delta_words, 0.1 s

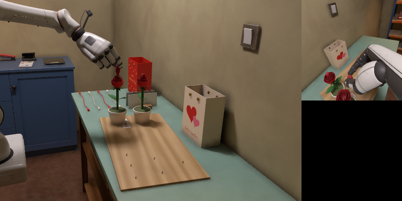R -141 293 1293, 50 75 44, 64 2 -77, 3, tips 22 49 176, 23 81 178, 9 64 89, -15 60 80, -31 59 72. Camera 611, 1 33 94, 100 -4 0

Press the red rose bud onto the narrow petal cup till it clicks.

R left 5 down 1 away 26 close 3t501512497i502489496m500500500r500500500l501500500
